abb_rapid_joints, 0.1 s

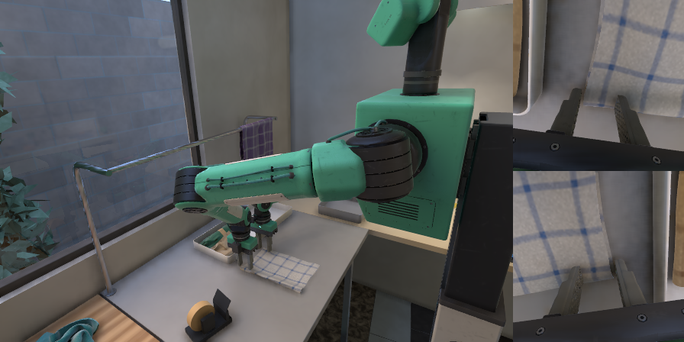R joints 55 19 -87 80 61 -76 -28, 554 -45 25, -4 2 -100, 100 1 -4, 38. L joints 79 18 -124 83 85 -51 -20, 554 87 26, -4 -3 -100, -100 -1 4, 40. Torso joints 792. Base. Camera -40 773 730, 56 -75 -34, -81 -58 -5
T_ROB_R: MoveAbsJ [55.0,19.2,-86.7,80.0,61.1,-76.4,-27.6], vmax, fine, tool0;
T_ROB_R: g_MoveTo 38.4;
T_ROB_L: MoveAbsJ [78.9,18.3,-124.0,83.5,84.7,-51.3,-19.9], vmax, fine, tool0;
T_ROB_L: g_MoveTo 39.9;
Set_torso [791.6];
Set_base [0.0,0.0,0.0];

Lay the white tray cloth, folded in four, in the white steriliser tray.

T_ROB_R: MoveAbsJ [54.6,18.9,-86.8,79.1,60.7,-75.7,-27.7], vmax, fine, tool0;
T_ROB_L: MoveAbsJ [78.1,18.0,-123.9,82.4,84.5,-51.0,-20.3], vmax, fine, tool0;
Set_base [0.0,-0.1,0.0];
